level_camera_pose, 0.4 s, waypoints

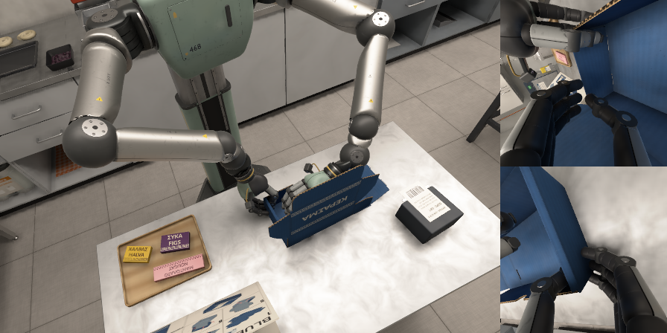R -36 829 460, 35 92 -18, -94 34 -10, 9, tips 0 -11 145, 23 5 143, 0 15 146, -23 11 145. L 35 765 404, -76 50 -42, 58 81 -9, 4, tips 0 12 145, 23 -10 146, 0 -10 147, -23 -10 147. Base. Camera 867, -9 80 60, 99 11 0
R491707365535592482406534490009t500500500i500500500m500500500r500500500 L509691351424550458558581491004t500500500i500500500m500500500r500500500 B500500500

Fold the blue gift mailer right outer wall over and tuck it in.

R491707365535592482406534490000t500513495i500495498m500486495r500498499 L498689345422546458557579479004
